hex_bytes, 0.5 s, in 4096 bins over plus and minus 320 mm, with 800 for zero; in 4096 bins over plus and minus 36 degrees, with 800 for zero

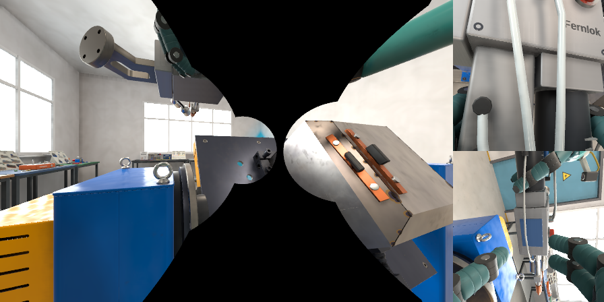R 87 -160 330, -96 21 -21, -23 -97 7, 40, tips 0 -29 146, 12 28 147, -12 28 147. L -25 -131 224, 8 88 47, 90 -27 34, 71, tips 0 52 144, 12 -38 146, -12 -35 145. Base. Head -20 0. Camera 1098, 0 0 100, 100 0 0

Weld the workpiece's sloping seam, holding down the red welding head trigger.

800800800800800800ADE8008008008008008008008008008008008008008008008E08008008008008008008008008007CD7ED74A800800
